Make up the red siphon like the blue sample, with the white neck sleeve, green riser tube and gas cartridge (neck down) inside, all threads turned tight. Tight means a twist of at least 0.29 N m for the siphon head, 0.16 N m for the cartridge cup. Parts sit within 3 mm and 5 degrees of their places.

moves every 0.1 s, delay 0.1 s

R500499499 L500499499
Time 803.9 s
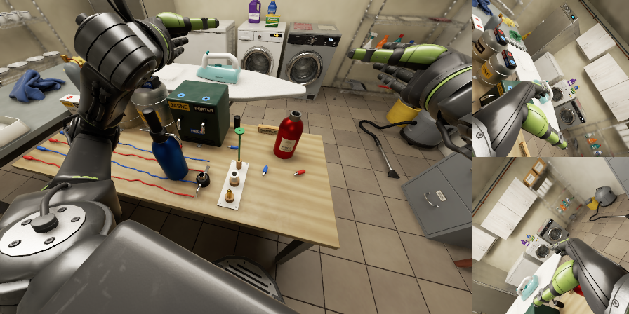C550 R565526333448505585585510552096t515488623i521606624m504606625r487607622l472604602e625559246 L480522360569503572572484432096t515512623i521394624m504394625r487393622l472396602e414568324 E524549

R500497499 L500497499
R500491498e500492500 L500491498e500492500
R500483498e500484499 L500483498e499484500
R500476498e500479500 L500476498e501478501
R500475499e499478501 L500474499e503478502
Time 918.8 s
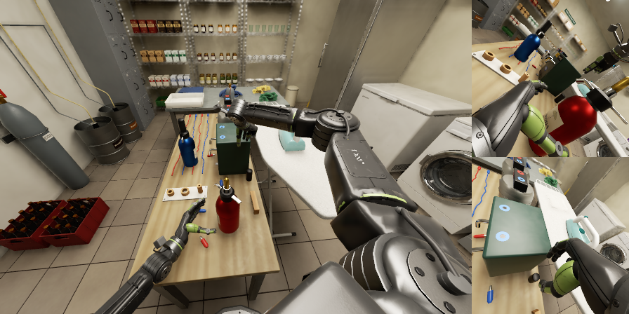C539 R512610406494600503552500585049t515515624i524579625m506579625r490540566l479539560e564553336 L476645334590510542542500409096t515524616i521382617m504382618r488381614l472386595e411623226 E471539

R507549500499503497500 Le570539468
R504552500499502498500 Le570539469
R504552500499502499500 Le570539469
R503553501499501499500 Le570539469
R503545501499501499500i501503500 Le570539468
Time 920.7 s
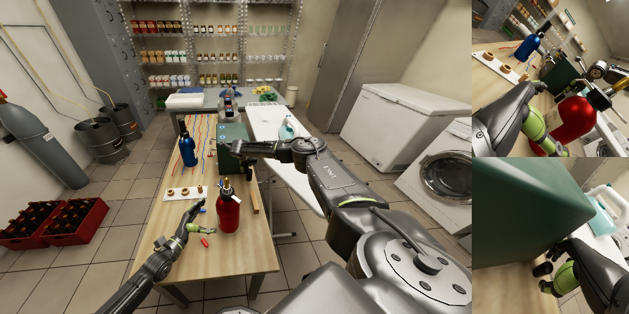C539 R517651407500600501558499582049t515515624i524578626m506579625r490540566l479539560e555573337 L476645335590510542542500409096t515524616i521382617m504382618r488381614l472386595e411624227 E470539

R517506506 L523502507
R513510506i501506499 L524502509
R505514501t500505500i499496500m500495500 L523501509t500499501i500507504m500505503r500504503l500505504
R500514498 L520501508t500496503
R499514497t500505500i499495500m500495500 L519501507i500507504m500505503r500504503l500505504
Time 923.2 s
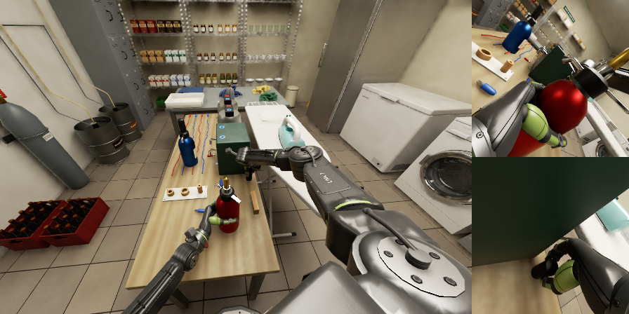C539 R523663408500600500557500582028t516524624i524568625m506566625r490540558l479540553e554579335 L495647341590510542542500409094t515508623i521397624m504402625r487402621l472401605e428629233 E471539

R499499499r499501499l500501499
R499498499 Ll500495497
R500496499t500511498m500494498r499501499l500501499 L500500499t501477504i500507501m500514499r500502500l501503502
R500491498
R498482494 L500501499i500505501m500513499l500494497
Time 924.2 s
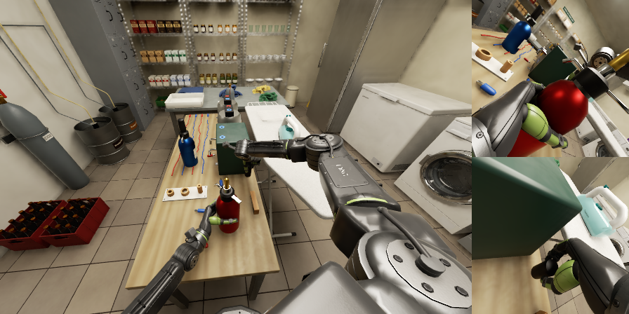C539 R520646400500600501552500585028t515524624i524568625m506566626r490542556l478541551e563570336 L495648342590509542542501409094t516511623i521400625m504404625r487404622l472402605e428629234 E471539

R487456470499493500500t501517496m500492497e515479498 Ll500494497
R487456470499493499500i499492498e512477498
R487456469499493499500 Lr501503500l501500500
R487456469499493500500 Ll500501500
R487456469499493500500
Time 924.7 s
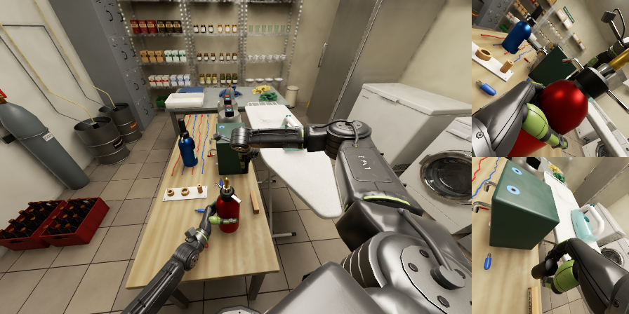C539 R513622385500600501541500591027t515524624i524568625m506565625r490543556l478541551e572558334 L495648342590509542542501409095t516512623i521400625m504404625r488404622l473399604e428629234 E471539

R487456469500493500500 Lt497478504l499501501
R486457469500493500500 Ll499502501
R486457469499493500500e498482499
R485458467499493499500e497479499 Lr500504501l500499500
R485459466499492499500
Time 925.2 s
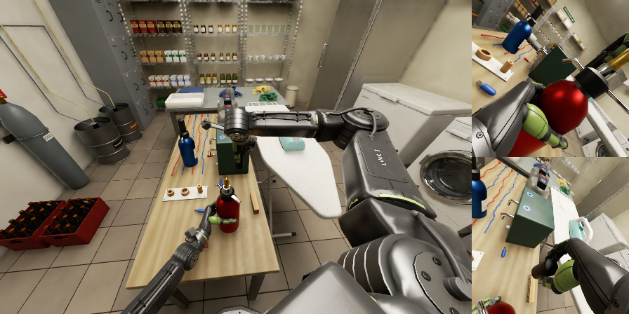C539 R506599369499600501529500596027t515524624i524568625m506565625r490543556l478541551e575550333 L495648342590510542542501409095t515512623i521400625m504404625r488404621l472403606e428629234 E471539

R485462464499492500500
R484465463500492500500 Lr500503500l500501501
R484474462500492500500e488482500
R484482464500492500500e489478498
R487492471499493500500e491483498 Lt497478504l500499500
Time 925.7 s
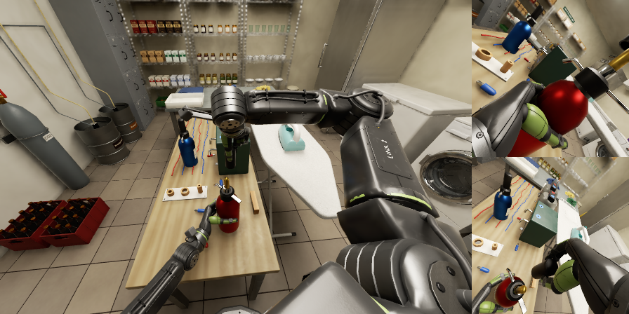C539 R496581348499600501513499599027t515524624i524568625m506565625r490543556l478541551e569537332 L495648342590509542542501409095t515512623i521400625m504404625r488404622l472403606e428629234 E471539

R491498480499495500500
R496500490
Ll500501501
R500499498
hold
Lr500504501l500499500
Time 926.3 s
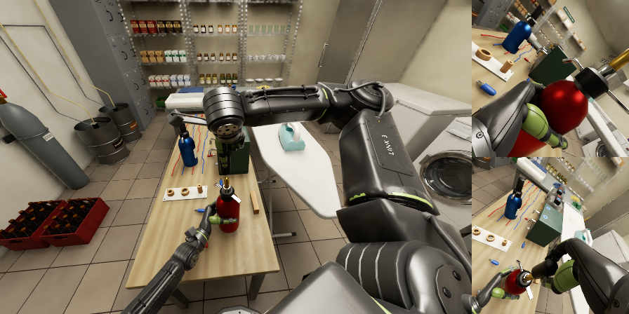C539 R494581343499600500509500600027t515524624i524568625m506565625r490543556l478541551e567535332 L495648342590510542542501409095t515512623i521400625m504404625r488404622l473403606e428629234 E471539

hold
R498499499
R498499498 Lr500503500l500501501
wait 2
Lt496479504i499505502l500499500
hold
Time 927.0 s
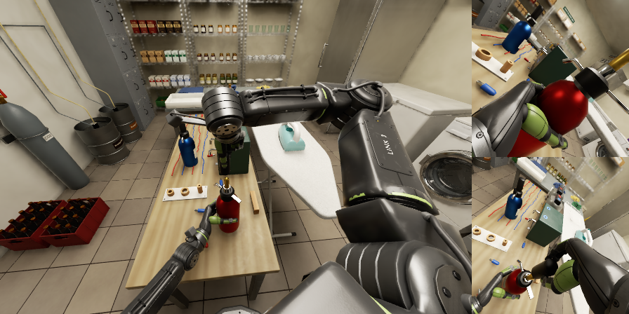C539 R494581343499600500509500600027t515524624i524568625m506565625r490543556l478541551e567535332 L495647342590509542542501409096t515512623i521398625m504404625r488404622l472402606e428629234 E471539

Lt497470504i499510502m500516499r500504501
Lt497466504i499515503m500517499l500502501
hold
Lt497467504m500518499
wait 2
R500504498
R501509496
R501512496
R500513497
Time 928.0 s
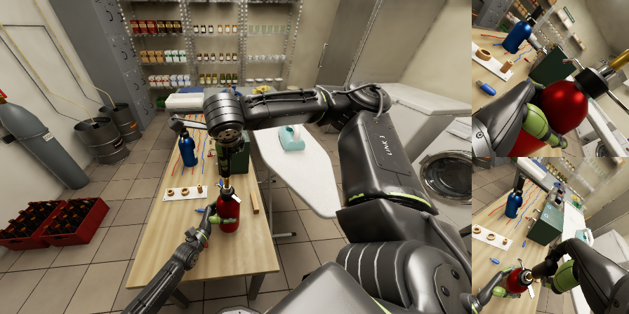C539 R494584342499600500509500600027t515524624i524568625m506565625r490543556l478541551e567536333 L495647342590509542542501409094t515511623i521399625m504404626r487404622l473403606e428629234 E471539

R500516497
R500520498
R500524499
R500524499
R499520499
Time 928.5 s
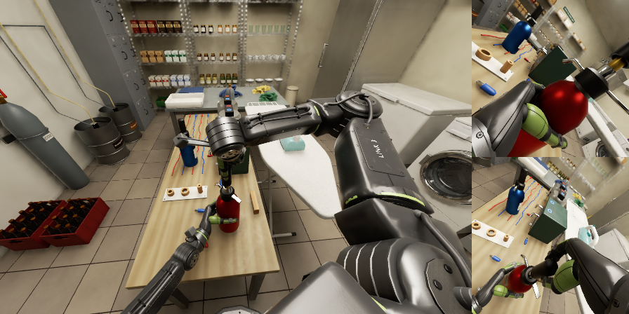C539 R494595342499600500509500600027t515524624i524568625m506565625r490543556l478541551e567542334 L495647342590509542542501409094t515511623i521399625m504404626r487404622l473403606e428629234 E471539

R499515498
R499510498e499502501
R500508499
hold
R500501499t502517495
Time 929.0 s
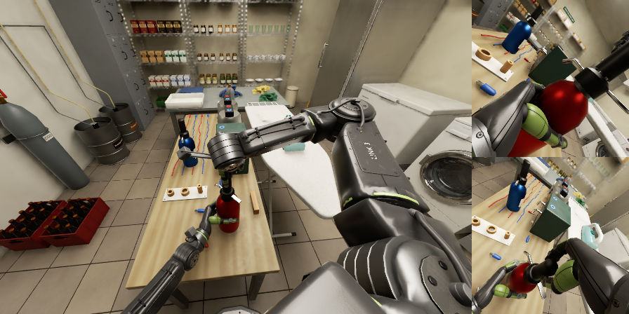C539 R494602342499600500508500600027t515524624i524567625m506565625r490543556l478541551e566545335 L495648342590509542542501409094t515511623i521399625m504404626r487404622l472403606e428629234 E471539

R499500499
Ll500502501
R499500499500503500500
R499500499500519500500e480494503
R499500499500535500500e465482503
R498500499500543499500e458469499
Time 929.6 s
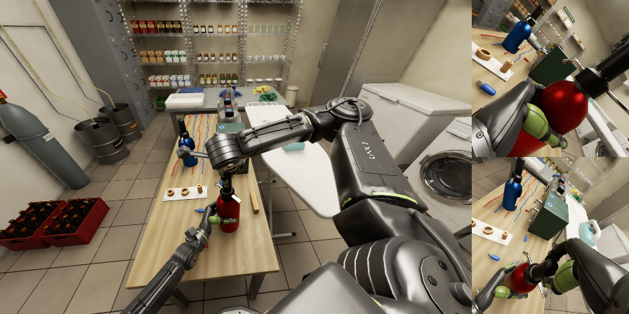C539 R494602342499600500520500598027t515524624i524567625m506565625r490543556l478541551e563544336 L495648342590510542542501409094t515511623i521399625m504404626r487404622l472403606e428629234 E471539

R499500500500546499500e459465494
R500499500500546500500e462466490
R500499500501544500500t503513497i500495499m499494498e468474490
R500499500501531500500t501505499i500498499m500498499e478485493
R500499500500517500500t500499500i500501500m500501500
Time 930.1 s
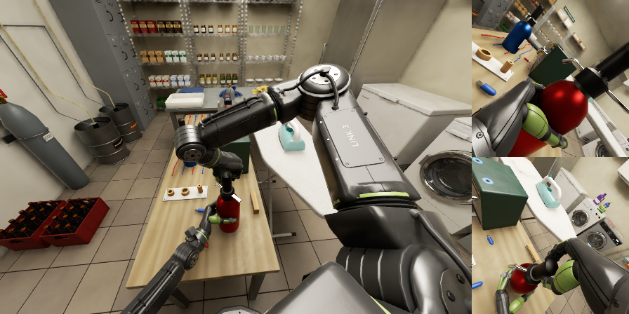C539 R494602342499600501584500554028t514524624i524567625m506565625r490543556l478541551e543528333 L495647342590509542542500409094t515511623i521399625m504404626r487404622l472403606e429629235 E471539

R501499500500507500500t500497500i499503500m501503500
Rt501496500i500506500m500505500
R500499499500501500500t502493500i500508500m500511500r500499502l500499501 Lt496468503i500512502l500503501
Rm500509500r500498506l501498505
Rt501498500m500505500r500500505l500499504
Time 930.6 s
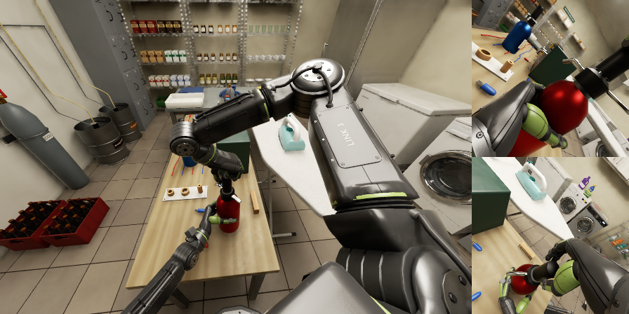C539 R494602342499600501592500540039t514519624i524573625m506572625r490542557l478541551e541527332 L495647342590510542542501409094t515511623i521400625m504404626r487404622l472403606e428629234 E471539

R500499498500496500500t500501500r500499503l500499503e501497499 Lr500504500l500504502
R500499498500477500500r500500502l500500502e509493498 Ll500507503
R501499499500457500500r500500502
R501499499500448500500r500501503l501500502 Lr500505500l500503501
R501500498500447500500r500500502e538498497
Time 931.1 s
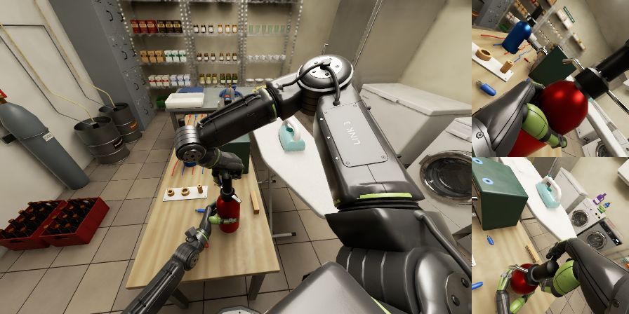C539 R494602341499600500574500568045t515517624i524576625m506577625r490541562l478539557e545525331 L495648342590510542542501409092t515510623i521401626m504405626r487404622l472404607e429629234 E471539

R500499498500447500500r500500502l501500502
R499499498500447500500e551507494 Lr500505501l500504502
R499499498500447500500r500499501
R499499498500448500500r500499501l500500501e557527491
R499499499500451500500
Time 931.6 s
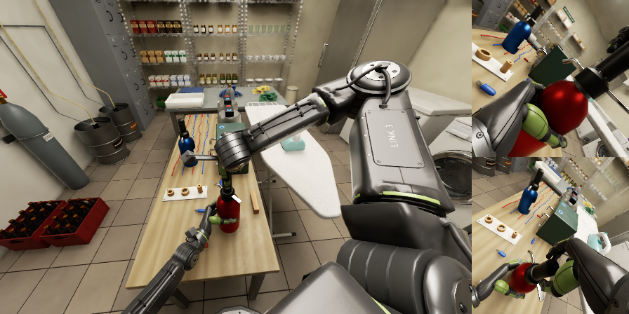C539 R494602341499600499483501599045t515517624i524576625m506577625r490541565l479539559e570528328 L495648342590510542542501409092t515510623i521402626m504405626r487405622l472404607e428629234 E471539

R499499499500454501500
R499498499500457501500
R499498499500461501500
R499498500500464501500
R499498500500465501500
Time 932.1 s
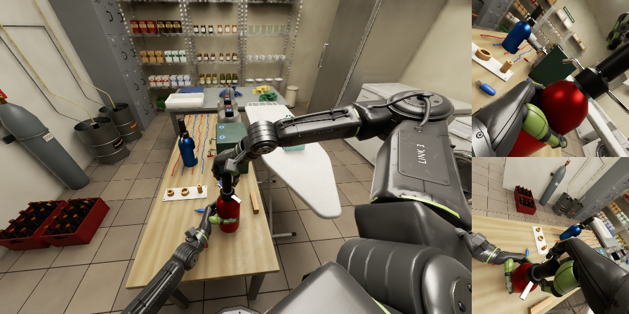C539 R494602341500600499415501553045t515517624i524576625m506577625r490540566l479539560e589539323 L495648342590510542542501409092t515510623i521402626m504405626r487404622l472404607e428629234 E471539

R499498499501464501500e503519503 Lt495470504r501504500l501503501
R499499499501464500500e497526508
R500500499501461500500e491528511
R499499498501455500500 Li500508502l500501500
R499499498501451500500
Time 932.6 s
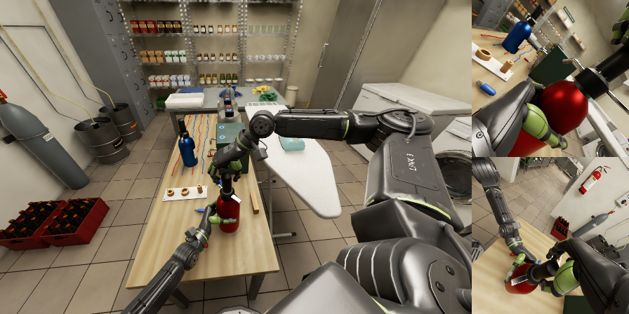C539 R494602341500600500401500488045t515517624i524576625m506577625r490540566l479539560e589549326 L495648342590510542542501409094t514512623i521402626m504405626r488404622l473404607e428629234 E471539

R499498498500448500500
R499498498500447500500 Li499510502r500505501l500506503
R499499498501446500500
R500499498501446500500t500505500i500496500m500495500
R500499498501446500500e454499510 Lt496469504r500504500l500501500
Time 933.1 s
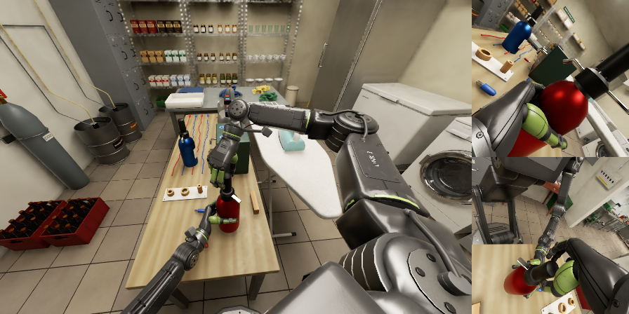C539 R494602340500600500454500411045t515517624i524576625m506577625r490540566l479539560e569553335 L495648342590510542542501409095t514512623i521400625m504405626r488404622l472404607e428629234 E471539

R500499499501446500500i500496500m500495500 Ll500502501
R500499499502446499500t500499500i500496500m500495500e460489503
R500499498502454499500m500495500 Ll500507503
R500499498501475499500i500496500m500495500 Ll500503501
R500499499i500496500m500495500
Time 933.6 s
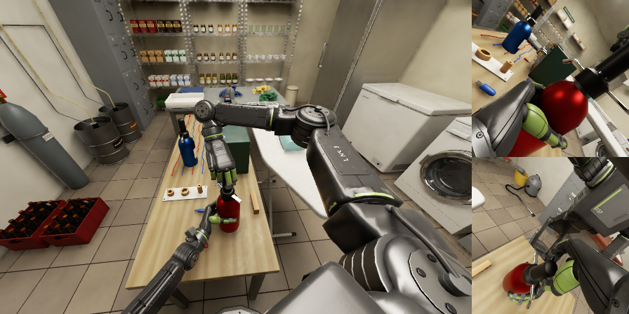C539 R494602340499600499546500411035t515519624i524570625m506569625r490540566l479539560e549551338 L495647342590510542542501409094t514511623i521400625m504405626r487404622l472404607e429629234 E471539

R500499500501499499500m500495500 Lr500505501l501504501
R500499500501508500500i500496500m500495500
R499500499501529500500i500496500m500500499e518499499
R500500499500546500500i500496500 Lr500503500l500505502
R500499499500552500500t500503500i499500500m500498499
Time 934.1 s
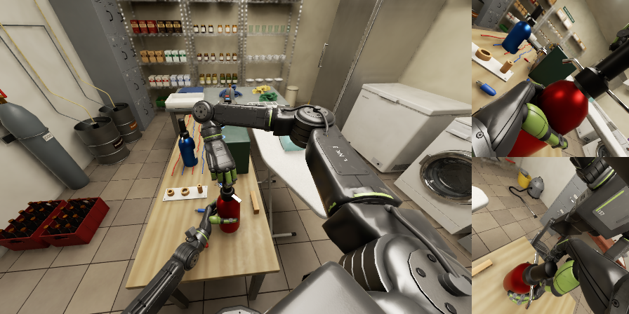C539 R494602340500600500535500406031t515518624i524565625m506563626r490540566l479539560e551551338 L495647342590510542542501409094t516512623i521401626m504405626r487405623l472405607e429629234 E471539

R500499499500553500500t501510499i499498499m500494499r500500499l500500499e543502493
R499499499500553501500t501517497i499495498m499491497r500500497l501500497
R499498499500553501500t502518497i499493498m499490497e547498486
R500498499499553500500t502518496i499492498m499489496r500500497
R500499499499553500500r500500497l501500498
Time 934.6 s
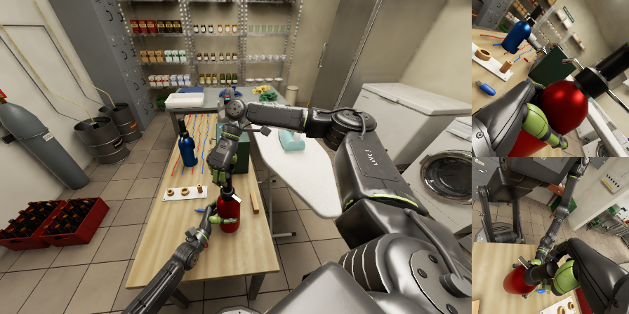C539 R494602340500600500442501419028t514521624i524564625m506563625r490540564l479539557e573551333 L495647342590510542542501409094t516512623i521401626m504405626r487405622l472405607e428629234 E471539

R500499498500551501500l500500498
R500499498501548501500r500500497l500500498e531493482
R500499498500543500500r500500497l500500498
R500499498500539500500
R500500497500538500500t504516497r500501497l500501498
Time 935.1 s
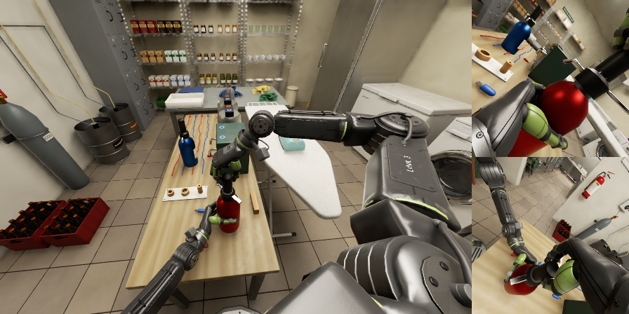C539 R494603341500600500400500497027t514522624i524564625m506564626r490540560l479539554e590550325 L495648342590510542542501409094t515512623i521401626m504405626r487404622l472405607e428629234 E471539

R501500497500538499500 Lt494469504i500508502r500504500l500504501
R501500497500538499500e494490502
R500501497500540499500r500501499l500501499
R500501498500543498500
R501501498500546498500e466488517
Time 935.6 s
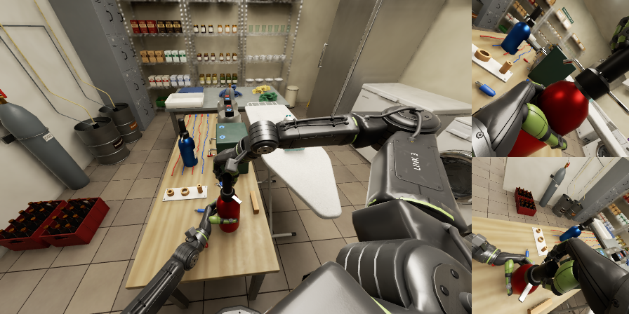C539 R494602341499600500423500564027t514522624i524564625m506564626r490541557l478541552e589546325 L495647342590510542542502409095t514513623i521400626m504405626r487405622l473404607e428629234 E471539

R501501498500550498500r499501499l500501499
R501501498501552498500e445483518 Lt497468504
R500501498501553498500
R501501497500554498500e443491511
R501501497500554499500e446480503
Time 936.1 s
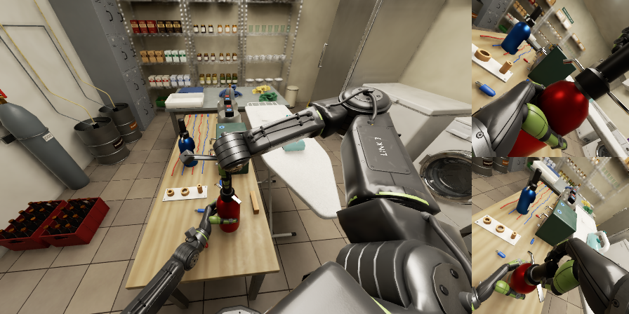C539 R494602341499600500505500600027t515522624i524564625m506563625r490542556l478542551e566539333 L495647342590509542542502409094t514512623i521400626m505406626r487405622l473405607e428629234 E471539

R501500498500553498500e449469495
R500500498500553498500e454470491
R500499498500548499500t500511498i499495499m500493498e465482492
R500499498500532499500t500503500i500499500m500498500e479492495
R500499498500515499500t500499500i500502500m500502500
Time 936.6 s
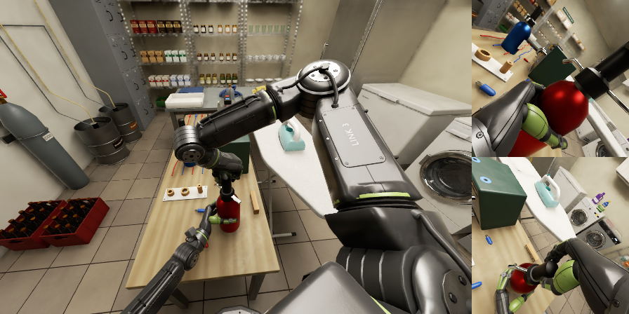C539 R494602341499600500585500552027t516521624i524564625m506563625r490542556l478542551e543527332 L495647342590509542542501409094t515512623i521400626m505406626r487405622l473405607e429629234 E471539

R500499498500505500500t500497500i500504500m500504500 Lr500505501l500505502
Rt500494500i500509500m500509500r500500501l500500501
Rt500493500i499511500m500513499r500500503l501498503
R499499499t500498500i499511500m500509500r500499504l501497504 Lr501503500l500503501
Rt500501500i500504500r500498507l500499503
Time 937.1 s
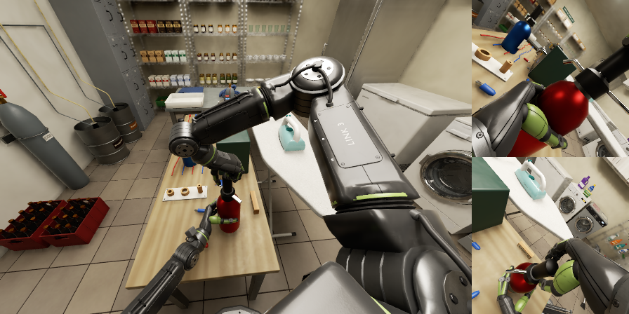C539 R494602340500600500592500540042t516516625i524573625m506572626r490542557l478542552e540526331 L495647342590510542542501409094t515512623i521400626m504406626r487405623l472405607e428629234 E471539

R499499499500494500500r500500504l500500502
R500499499500474500500i500498500r500500504l500500502e510493498
R501499499500455500500t499501500r500500502
R501499499500447500500i500499500r500499503l500500502
R500499499500446500500r500500502l501500502e539498497
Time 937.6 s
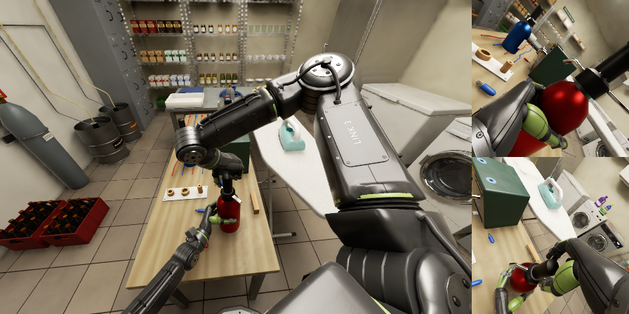C539 R494603341500600500571500570045t515517625i524577625m506577626r490541564l478540556e545524331 L495648342590510542542501409094t515511623i521400626m504406626r488405622l473405607e429629234 E471539

R500499499500446500500r500500502
R500499498500447500500e553508494
R499500498500447500500l500500501
R499499498500447500500e558529491
R499499499500450501500
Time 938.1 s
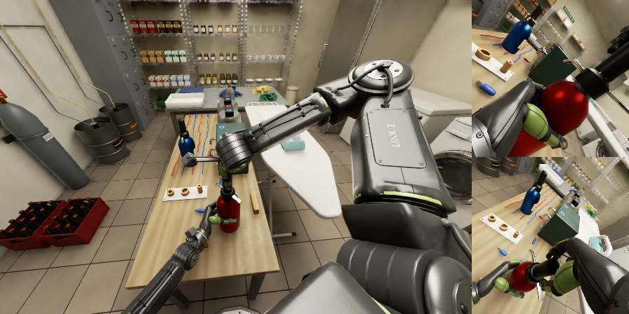C539 R494603340500600499479501598045t515517625i524576625m506577626r490540566l479540558e571527328 L495648342590510542542501409094t515511623i521400626m504406626r488405622l473405607e428629234 E471539

R500499499500454501500l501499501
R500499499500459501500
R499498500500463500500
R499498500500465500500
R499498500500466501500e505515500
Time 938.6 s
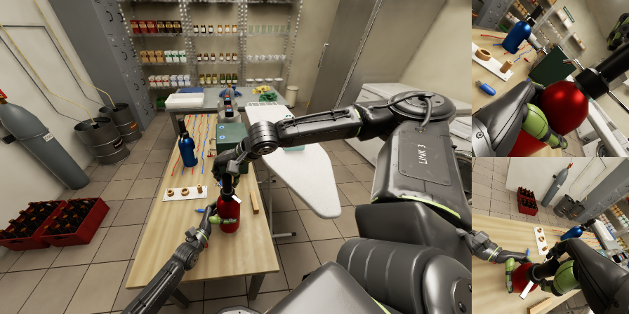C539 R494603340501600500413501550045t515517625i524576625m506577626r490540567l479539560e589539323 L495648342590510542542501409094t515511623i521400626m504406626r488405622l473405607e428629234 E471539

R499499500500465501500e502521504
R499499499501464500500e496524508 Lt497469504r500504501
R499499499501460500500e488526512
R500499498500454500500
R500499498500450500500
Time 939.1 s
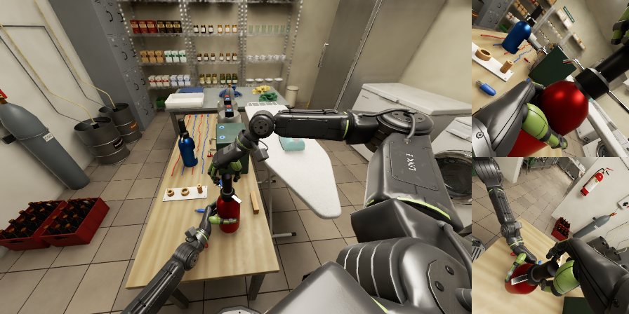C539 R494603341501600500401501485045t515517625i524576625m506577626r490540567l479539560e588549326 L495648342590510542542501409094t515512623i521400626m504406626r487405623l473405607e428629234 E471539

R499498499501448501500
R499499499501446500500
R499499498501446500500
R499499498500446500500t500505500i500495500m501494500e453499513
R500499499501446499500
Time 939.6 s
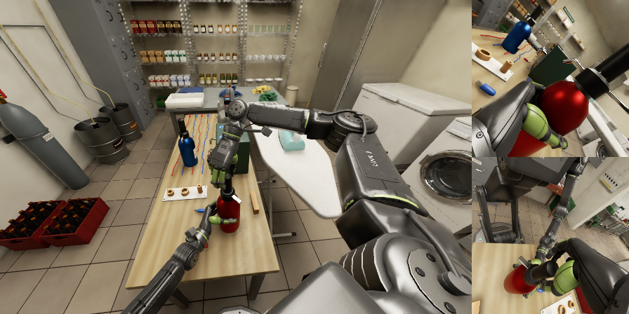C539 R494602340500600500457500410045t515517625i524576625m506577626r490540567l479539560e569553335 L495648342590510542542501409094t515512623i521400626m504406626r487405623l473405607e428629234 E471539

R500499500502446499500t500505500i500495500m500494500e456494506
R500500499501446499500t500505500i500494500m500494500e459490503
R500499499501458499500t500499500i500495500m500494500
R501499499501480499500t500499500i500494500m500494500
R501499499501495499500i500494500 Lt496469504r500503500
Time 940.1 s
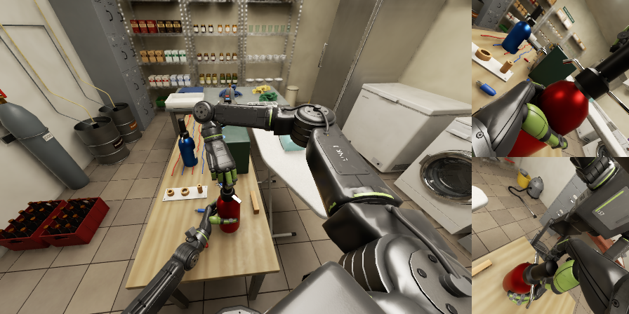C539 R494602340499600499548499412031t515522625i524568626m506568626r490540567l479539560e548550338 L495647342590510542542501409094t515512623i521400626m504406626r487405623l473405607e429629234 E471539

Rt500502500i500499500m500499500
R500499500501512500500t500510498i499498499m500497498r500500499l500500499
R499500500501533500500t501517496i499495498m500494497r500500497l500500498
R499500499500548500500t502520495i499492497m499491496l501500497e531502498
R500499499500553500500t503517496i499491497r500500497
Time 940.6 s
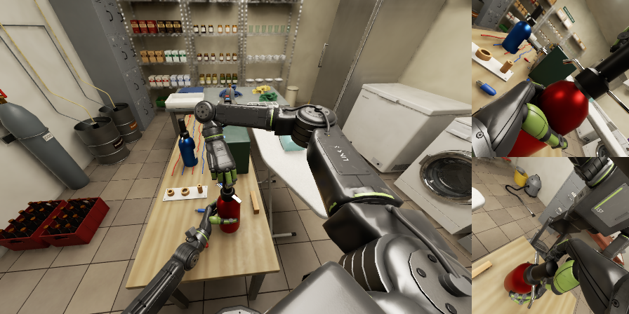C539 R495603341500600500531500405028t514523624i524566625m507566625r490540566l479539559e552551338 L495647342590510542542501409094t515512623i521400626m504406626r487405623l473405607e429629234 E471539

R500498499500553500500t503517496m499490496r500500497l501501497
R500498498500553501500i498491498r500500497e546500489
R499499498500553501500m500490497r500500497l500500498
R499499498500553500500r500500497l500500498
R500499498500552500500e541496481
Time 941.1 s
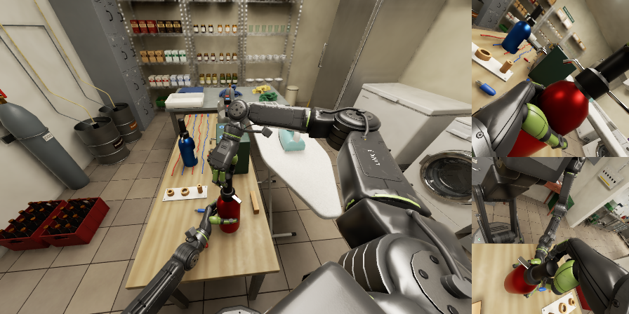C539 R494603340501600500438501422027t514523624i524565625m506565625r490540561l479540555e574552333 L495648342590510542542501409094t515512623i521400626m504406626r487405623l473405607e428629234 E471539

R500499498500550501500t503518496r500501497l500501498
R500499498500546501500
R501499497500542500500
R501500497500539500500t504518496r500501498l500501499
R500500497500538500500e505493495
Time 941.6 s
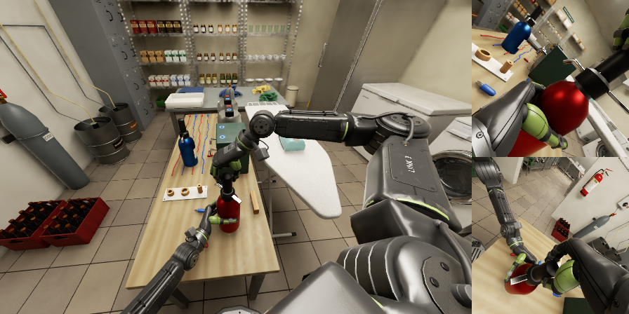C539 R494602341500600500400500500027t514523624i523565625m506565626r490541558l479540552e590549324 L495647342590510542542501409094t515512623i521400626m504406626r487405623l473405607e428629234 E471539

R500501497500538499500
R500501498500538499500r499502499l500501499e491491504
R501501498500540499500
R501501498501543498500e475487513
R501501498501547498500
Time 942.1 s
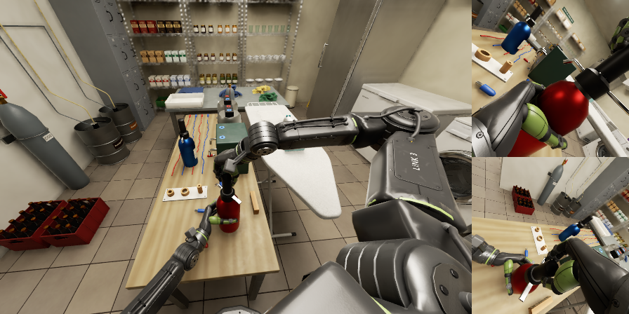C539 R494602341499600499425500567027t514523624i524566626m506565626r490543556l478542551e589546325 L495648342590510542542502409094t514512623i521400626m504406626r487405623l473405607e428629234 E471539

R500501498500551498500e452485520
R500501498500553498500
R501501498501553498500e443488515
R501501498501553498500e446488510
R501501498500553498500e446477501
